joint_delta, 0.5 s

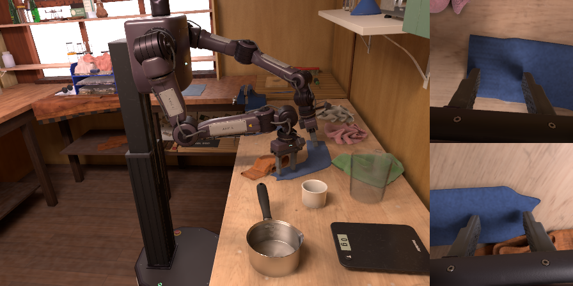R joints 12 0 -6 87 5 -99 59, 512 -191 910, -1 0 -100, -85 -53 0, 53. L joints 73 1 -101 35 -57 -9 124, 655 61 905, 26 0 -97, 0 -100 0, 52. Torso joints 874. Base. Camera 414 -1257 1514, -14 90 -42, 99 12 -7

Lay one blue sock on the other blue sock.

R497499500489501516499500 L496493498485505504494501 B500500500
